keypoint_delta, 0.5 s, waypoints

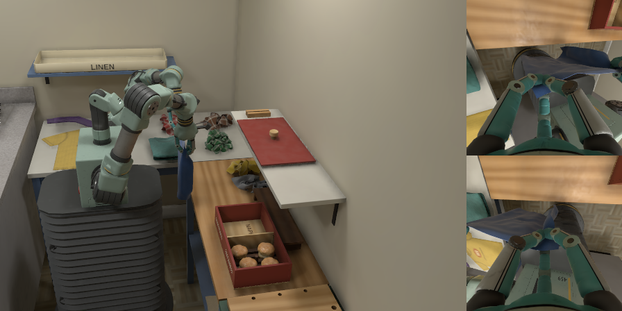R -150 896 1641, 2 97 25, -29 24 -93, 0, tips 0 -5 148, 7 3 148, -7 5 149. L -196 899 1836, 16 92 -37, 65 -38 -66, 0, tips 0 3 147, 6 -5 148, -8 -5 149. Base. Camera 1156, 2 49 87, 100 -4 0

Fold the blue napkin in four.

R483551457524487537504509475t500525483i470484475m531480474 L489551472523484474481512518t500477485i471519475m531518475 B500500500
